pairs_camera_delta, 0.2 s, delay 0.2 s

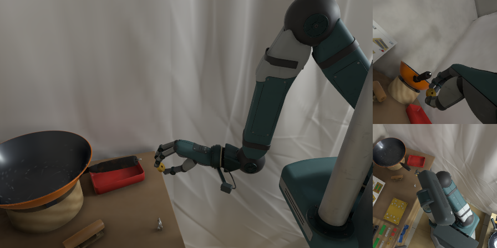R -64 116 782, -76 49 43, -62 -73 -27, 19, tips 15 28 124, 24 62 125, 6 63 126. Base. Camera 1468, 1 -85 -52

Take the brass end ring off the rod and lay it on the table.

position x=-13 y=+47 z=+62 rotation rx=-4.9 ry=+17.7 rz=-24.9 grip=-15 thumb thumb_x=+1 thumb_y=+11 thumb_z=-3 index index_x=-1 index_y=-5 index_z=-1 middle middle_x=+0 middle_y=-6 middle_z=-3 | base forward=+0 left=+0 turn_left=+0.0
